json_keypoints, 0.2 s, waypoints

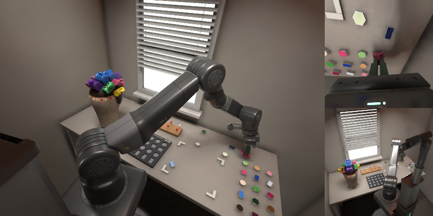R 466 -589 51, -2 -26 -97, 100 -6 0, 6. Base. Camera -203 -259 672, 81 19 -56, 26 -96 6
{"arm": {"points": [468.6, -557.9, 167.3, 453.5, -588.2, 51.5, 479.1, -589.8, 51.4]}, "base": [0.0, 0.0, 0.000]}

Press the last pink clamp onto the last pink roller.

{"arm": {"points": [461.8, -540.8, 207.9, 447.1, -572.2, 92.6, 467.0, -573.6, 92.1]}, "base": [-0.1, 0.0, 0.000]}
